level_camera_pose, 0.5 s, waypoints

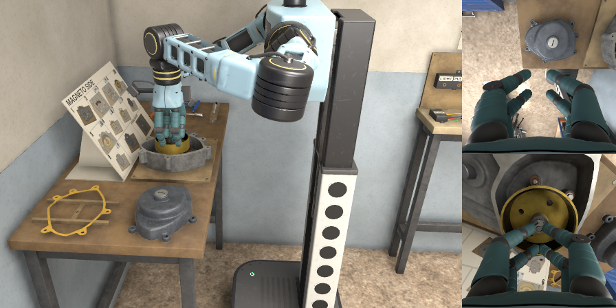R -207 575 1183, -8 100 -4, 42 0 -91, 8, tips 19 -12 131, 19 13 131, -19 5 128, -19 -6 128. L -136 414 854, 0 100 0, 6 0 100, 23, tips 19 19 131, 19 -20 131, -19 -20 131, -19 20 131. Base. Camera 1520, 0 47 88, 100 0 0
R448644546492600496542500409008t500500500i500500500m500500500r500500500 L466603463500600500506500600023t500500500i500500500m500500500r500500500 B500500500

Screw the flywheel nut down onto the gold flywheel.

R448644547491600499520500402013t500497500i500504500m500503500r500497500 L466603464500600500506500600022i500501499m500500499r500501500
